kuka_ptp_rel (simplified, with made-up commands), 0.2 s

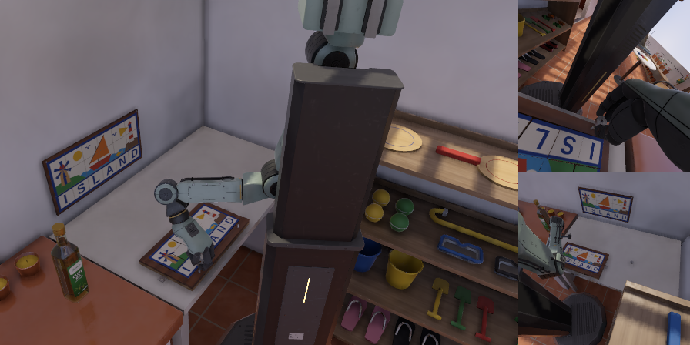R joints -93 8 79 27 -112 -131, -9 325 84, 1 0 -100, -66 -75 -1, 17, tips 19 39 149, 31 74 150, 8 75 149, -14 51 67. Torso joints 835. Base. Camera -954 224 1145, 81 -6 -59, -1 -100 8

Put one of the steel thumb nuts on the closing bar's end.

PTP_REL {A1 -0.34, A2 0.11, A3 -0.26, A4 -0.04, A5 -0.01, A6 -0.14}
GRIP(1.4)
